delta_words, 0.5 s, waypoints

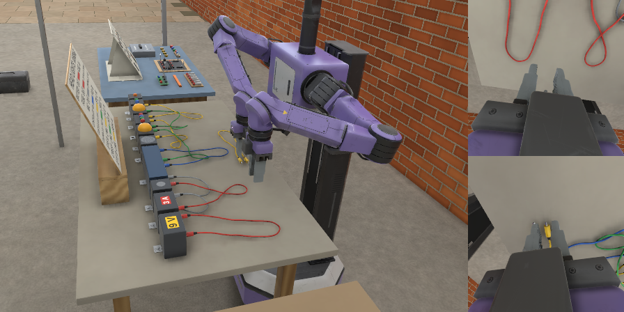R 69 711 1352, 0 100 0, -95 0 -31, 20. L 96 622 1045, -1 100 0, -30 0 95, 30. Base. Camera 1569, 2 47 88, 100 -5 0

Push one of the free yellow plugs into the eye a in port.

R right 1 down 44 near 6 cw 1 L right 0 B500500500
